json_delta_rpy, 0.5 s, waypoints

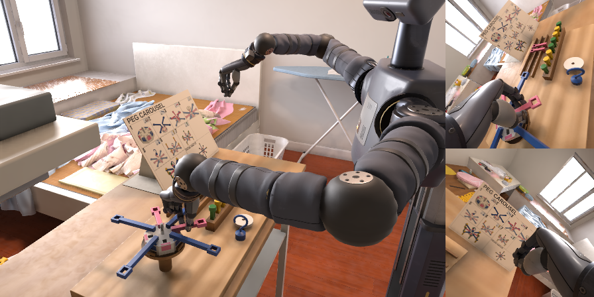R 546 -306 1147, 14 -2 -99, 98 -16 14, 0, tips 14 39 123, 21 48 125, 4 50 125, -12 51 122, -28 53 109. L 541 263 981, 2 0 -100, -57 82 -1, 8, tips 15 -35 124, 24 -57 125, 6 -58 125, -10 -43 56, -22 -42 51. Base. Camera 328 914 1486, 17 -89 -41, -98 -19 0

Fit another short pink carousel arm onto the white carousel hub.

{"right": {"position": {"x": 0.0, "y": -0.8, "z": 0.3}, "rotation": {"roll": -0.1, "pitch": 0.3, "yaw": 0.4}, "thumb": {"thumb_x": 0.6, "thumb_y": 3.8, "thumb_z": -0.2}, "index": {"index_x": 0.9, "index_y": 2.0, "index_z": 0.0}, "middle": {"middle_x": 0.0, "middle_y": 0.3, "middle_z": 0.4}, "ring": {"ring_x": 0.0, "ring_y": 0.8, "ring_z": 0.0}, "little": {"little_x": 0.1, "little_y": -0.1, "little_z": 0.0}}, "left": {"position": {"x": 0.0, "y": 0.0, "z": -2.0}, "rotation": {"roll": 0.1, "pitch": 0.0, "yaw": 0.0}, "grip": 0.00, "thumb": {"thumb_x": 1.9, "thumb_y": -7.0, "thumb_z": -2.0}, "index": {"index_x": -1.0, "index_y": 4.0, "index_z": -1.0}, "middle": {"middle_x": 0.0, "middle_y": 3.0, "middle_z": -1.0}, "ring": {"ring_x": -0.1, "ring_y": -0.3, "ring_z": -0.2}, "little": {"little_x": 0.7, "little_y": 0.8, "little_z": 0.7}}, "base": {"forward": -0.1, "left": 0.0, "turn_left": 0.0}}
